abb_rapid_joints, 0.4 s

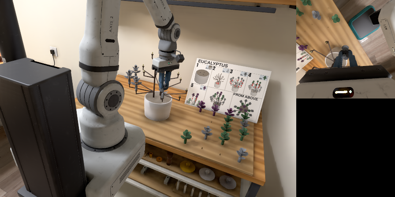R joints 15 2 135 0 43 -75, 378 -86 1112, 0 0 -100, -86 50 0, 19. Torso joints 613. Base. Camera -368 -353 1466, 80 36 -48, 44 -90 5
MoveAbsJ [15.0,2.3,135.1,-0.2,42.7,-74.6], vmax, fine, tool0;
g_MoveTo 19.0;
Set_torso [613.1];
Set_base [0.0,0.0,0.0];

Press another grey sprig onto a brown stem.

MoveAbsJ [15.0,1.9,135.0,-0.1,43.2,-74.6], vmax, fine, tool0;
g_MoveTo 0.0;
Set_base [0.1,0.0,0.0];
